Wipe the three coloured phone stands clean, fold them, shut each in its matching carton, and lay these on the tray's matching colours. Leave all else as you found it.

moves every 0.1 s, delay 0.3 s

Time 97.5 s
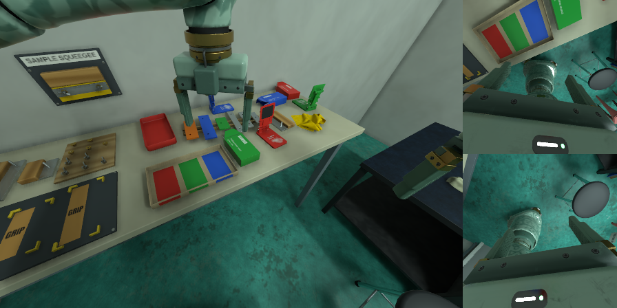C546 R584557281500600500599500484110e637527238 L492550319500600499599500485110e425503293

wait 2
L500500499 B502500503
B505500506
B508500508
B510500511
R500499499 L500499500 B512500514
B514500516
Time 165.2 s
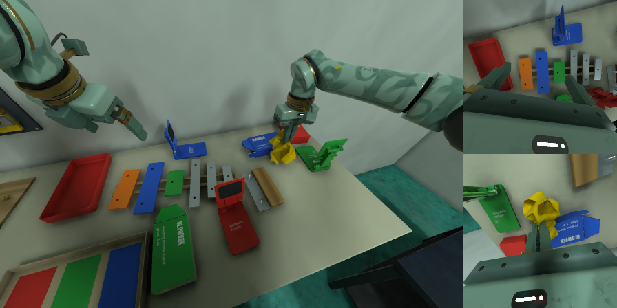C546 R546585351500600500402500480003e593531296 L435557322498593537599508486110e375523266

R542510508
R542512508
R538514507
R527517505
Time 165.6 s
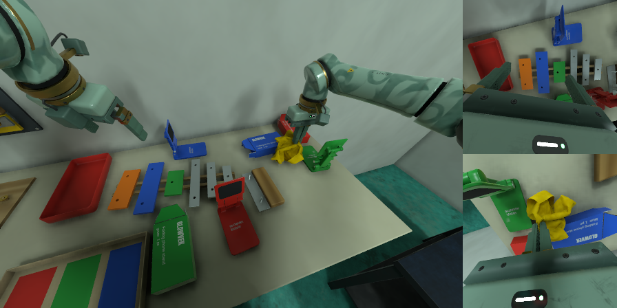C546 R558588353500600500402500480003e598533294 L435557322498593537599508486110e375523266

R515521503
R506522500
R502520500
R504512501
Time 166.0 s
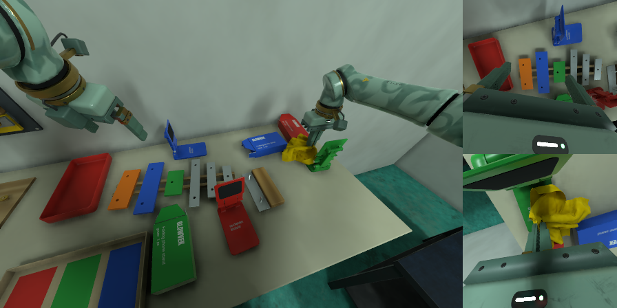C546 R571594356500600500402500480003e603536291 L435557322498593537599508486110e375523266

R507504500
R505505496
R500505491500499500500
R502505487
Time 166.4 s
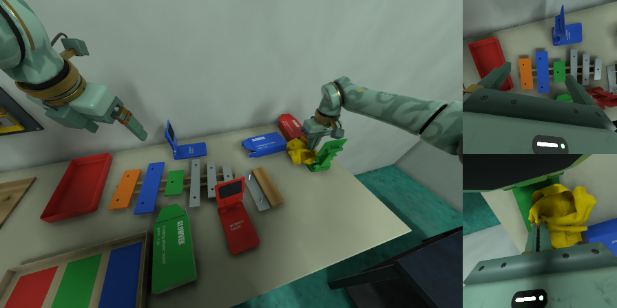C546 R574601357500600500402500480003e603540292 L435557322498593537599508486110e375523267

R506505487
R510505493
R512505500
R508505506
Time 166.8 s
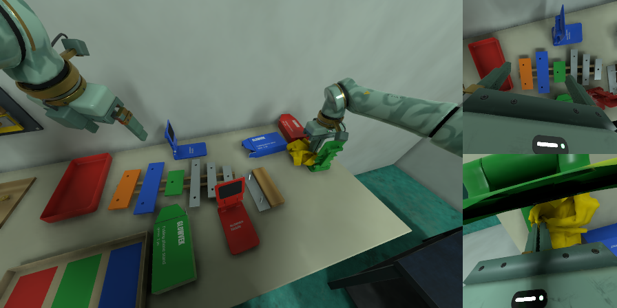C546 R575601354500600501402500479003e606540289 L435557322498593537599508486110e375523266

R502505511
R497505512
R494505509
R491505502
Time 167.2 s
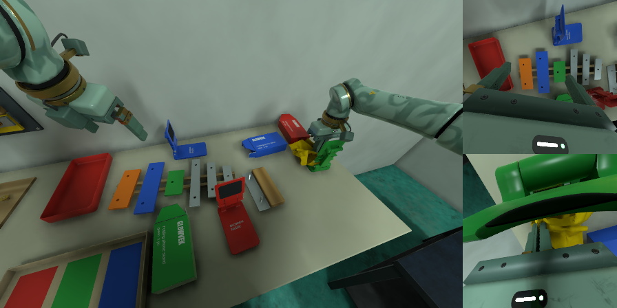C546 R578601355499600501402500479003e608540288 L435557322498593537599508486110e375523267

R489505494
R493505487
R500505484
R509505488
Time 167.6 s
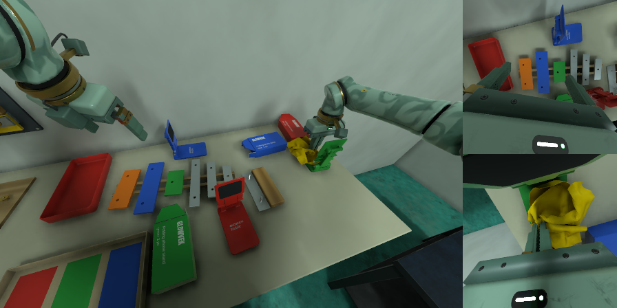C546 R575601357500600501402500479003e604540291 L435557322498593537599508486110e375523266

R514505494
R510505502
R505505509
R500505513
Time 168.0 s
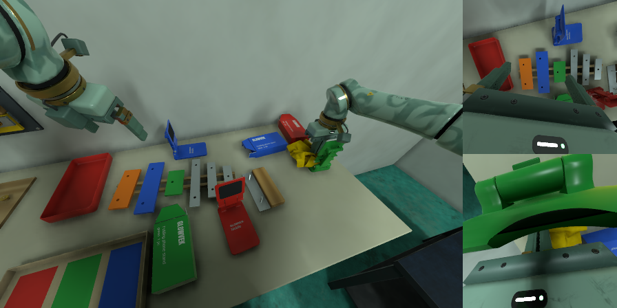C546 R576601353500600501402500479003e608540288 L435557322498593537599508486110e375523266

R497505513
R493505508
R489505500
R490505492
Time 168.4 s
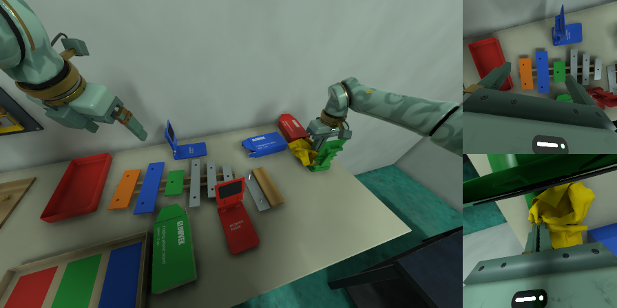C546 R578601357500600500402500479003e606540290 L435557322498593537599508486110e375523266

R494505486
R503505485
R510505488
R512505495
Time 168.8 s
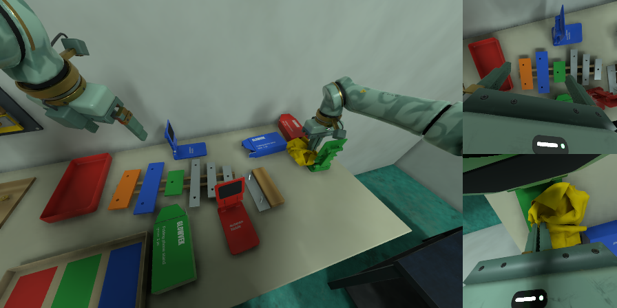C546 R574601356500600501402500479003e604540291 L435557322498593537599508486110e375523266

R510505502
R506505510
R500505514
R495505512
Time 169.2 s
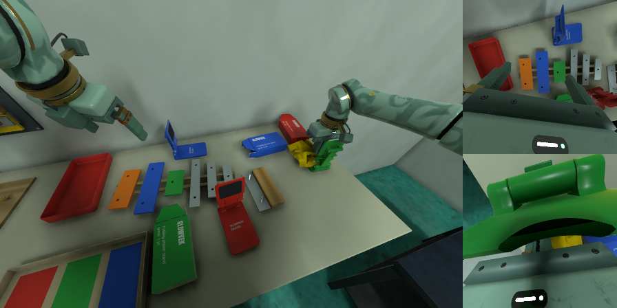C546 R577601353500600501402500479003e609540288 L435557322498593537599508486110e375523267

R492505506
R490505498
R490505492
R493505492
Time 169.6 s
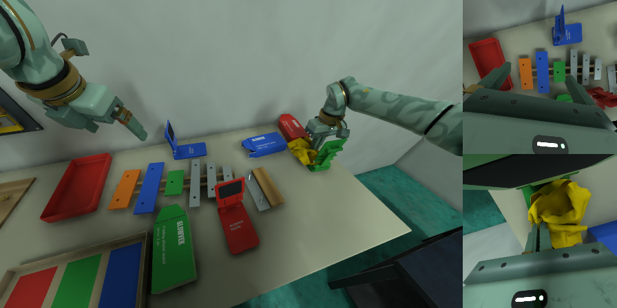C546 R577601358500600500402500479003e604540291 L435557322498593537599508486110e375523266

hold
hold
hold
hold
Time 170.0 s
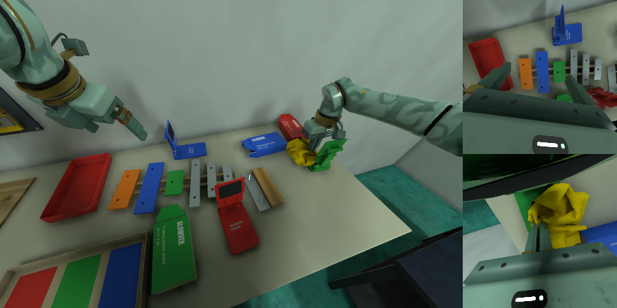C546 R574601356500600501402500479003e604540290 L435557322498593537599508486110e375523266

hold
hold
hold
hold
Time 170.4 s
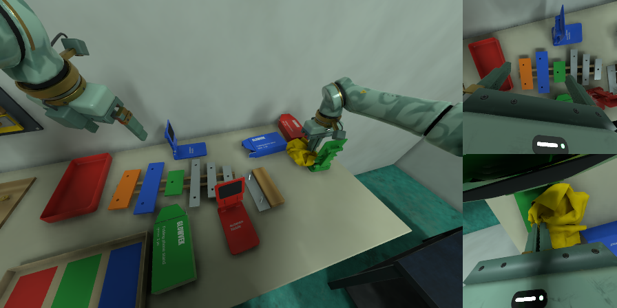C546 R574601356500600501402500479003e605540290 L435557322498593537599508486110e375523266

R499485498
R499464499499499500500
R500445500500492500500
R500437499500484500500
R499435495499480500500
R499437489499479500500
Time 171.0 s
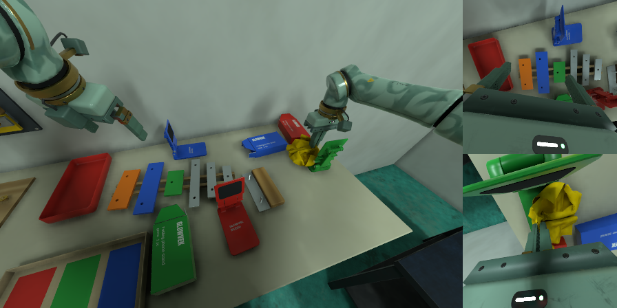C546 R573591355500600500403500477003e605536290 L435557322498593537599508486110e375522266

R498446474500479500500
R496457457500480500500
R495475445499480500500
R492489439499479500500
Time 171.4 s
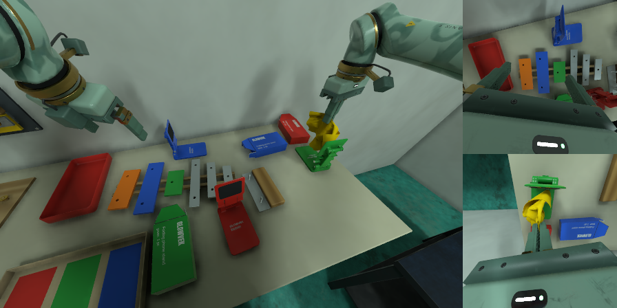C546 R573564352500600500414500449003e604520288 L435557322498593537599508486110e375522266

R486497437499479501500
R479502440498479501500
R471515454498479500500
R466531470499479500500
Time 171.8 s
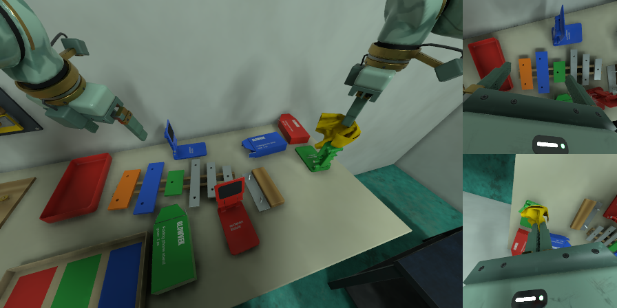C546 R570554328500600501434501425003e615514275 L435557322498593537599508486110e375523266

R474549485499479501500
R487559493499480501500
R496556496499484501500
R499548497500489501500
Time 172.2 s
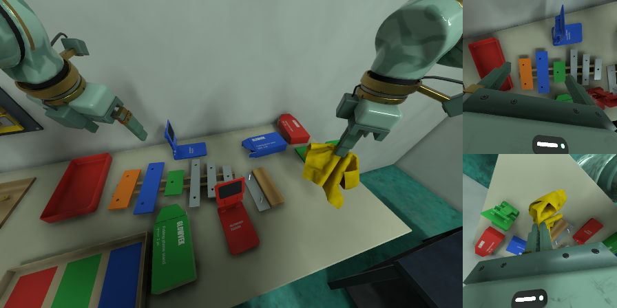C546 R559563311501600501461501408003e620517272 L435557322498593537599508486110e375523266

R499538498500494501500
R500531499
R500528499
R500526499
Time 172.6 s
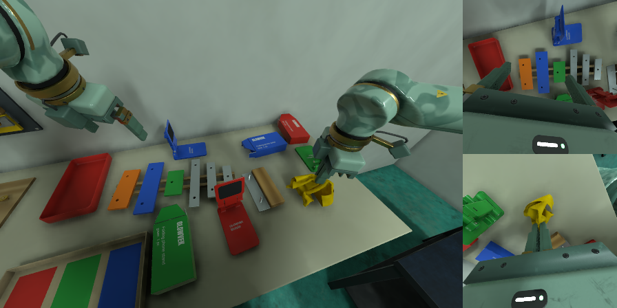C546 R557586310500600500481500402003e620527275 L435557322498593537599508486110e375522266

R500523499
R500519499
R500511499
hold
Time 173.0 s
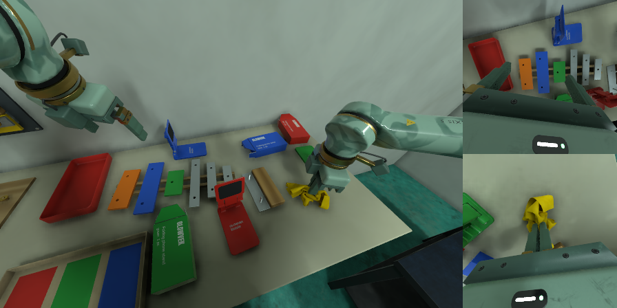C546 R557598310500600500482500402003e620534276 L435557322498593537599508486110e375522266

hold
hold
hold
R500500500500500500540
R500500500500500500540
